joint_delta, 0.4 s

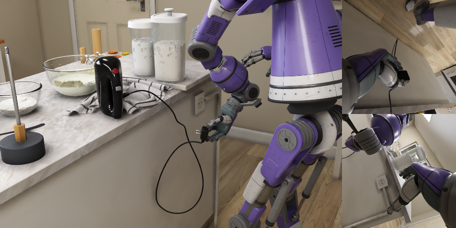R joints -11 76 -28 119 49 15 -34, 333 -224 906, 64 16 -75, 30 85 43, 96, tips 15 -12 123, 21 106 124, 4 106 125, -13 107 122. L joints 63 -6 -131 67 60 -101 20, 232 126 761, -6 100 -3, -22 1 98, 32, tips 15 -22 124, 24 -65 125, 6 -72 125, -10 -43 56. Torso joints 515. Base. Camera -771 1039 1346, 75 -56 -36, -60 -80 -2

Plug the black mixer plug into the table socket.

R501500499500499501501499m500501500r500500500 L500500500500500500500485t501480495i499506499m500515494r500500500 B513430517
